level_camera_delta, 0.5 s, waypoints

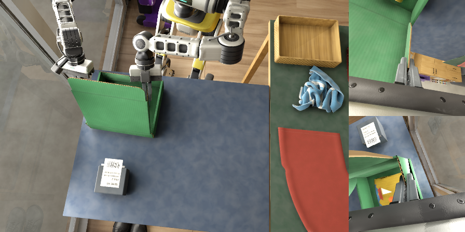R -361 948 404, -10 87 -48, -97 3 25, 2. L -104 953 367, 2 72 -70, 100 1 3, 3. Base. Camera 1220, 0 96 29, 100 0 0

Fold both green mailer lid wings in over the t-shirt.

R507519525483501501498 L504516527485500500497 B500500500
